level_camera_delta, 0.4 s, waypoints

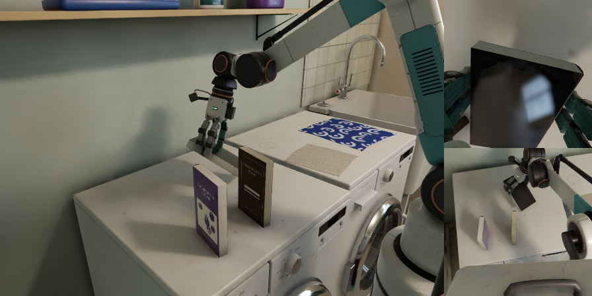R -43 386 911, -24 96 -16, 26 22 94, 111. Camera 495, -1 39 92, 100 1 0

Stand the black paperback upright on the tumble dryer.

R583463480501476545489
